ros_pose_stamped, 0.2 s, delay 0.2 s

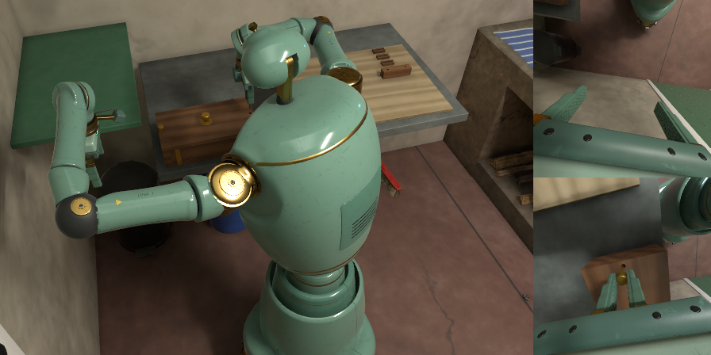R 411 -185 144, 0 -1 -100, -81 58 0, 16. L 455 349 228, 0 0 -100, -76 65 0, 110. Base. Camera -466 773 1124, 45 -53 -72, -77 -63 -2
right_pose: {position: {x: 0.4110, y: -0.1853, z: 0.1435}, orientation: {x: 0.456, y: -0.890, z: 0.003, w: 0.003}}
right_gripper: {position: 0.0164}
left_pose: {position: {x: 0.4547, y: 0.3488, z: 0.2280}, orientation: {x: 0.421, y: -0.907, z: -0.002, w: 0.001}}
left_gripper: {position: 0.1100}
base: {forward: 0.0000, left: 0.0000, turn_left: 0.000}

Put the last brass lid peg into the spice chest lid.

right_pose: {position: {x: 0.4117, y: -0.1839, z: 0.1374}, orientation: {x: 0.456, y: -0.890, z: 0.001, w: 0.000}}
right_gripper: {position: 0.0005}
left_pose: {position: {x: 0.4546, y: 0.3483, z: 0.2283}, orientation: {x: 0.421, y: -0.907, z: -0.002, w: 0.000}}
base: {forward: 0.0002, left: 0.0001, turn_left: 0.000}
